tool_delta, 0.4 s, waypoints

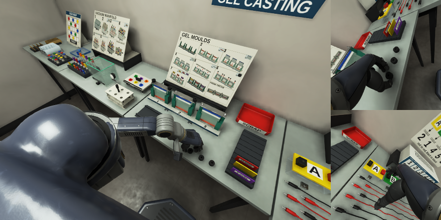R 540 413 40, 0 100 0, 60 0 80, 96, tips 15 -12 123, 21 106 124, 4 106 125, -13 107 122, -28 104 102. L 119 592 269, 3 100 1, -99 4 -14, 32, tips 15 -23 124, 24 -70 125, 6 -70 125, -10 -41 65, -22 -39 60. Base. Head 37 49. Camera 616, 0 75 66, 100 0 0

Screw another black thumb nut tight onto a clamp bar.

R500500500500500500500 L501501511500500499488t500494500i500505500m500507500r500500499l500500500 B500500500
